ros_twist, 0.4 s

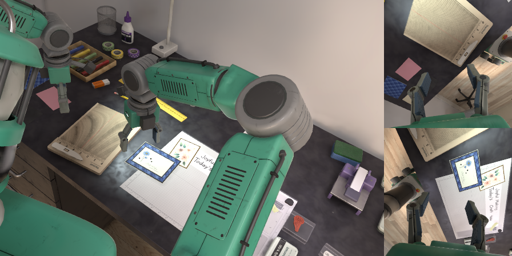R 483 -58 166, -1 0 -100, 72 -69 0, 76. L 548 209 156, -1 0 -100, -80 -60 1, 76. Camera -110 -302 862, 70 14 -70, 32 -94 14

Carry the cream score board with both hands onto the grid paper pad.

right_twist: {linear: {x: 0.094, y: 0.100, z: -0.130}, angular: {x: 0.00, y: 0.00, z: 0.61}}
right_gripper: {position: 0.076}
left_twist: {linear: {x: 0.050, y: 0.063, z: -0.127}, angular: {x: -0.02, y: -0.01, z: -0.72}}
left_gripper: {position: 0.076}
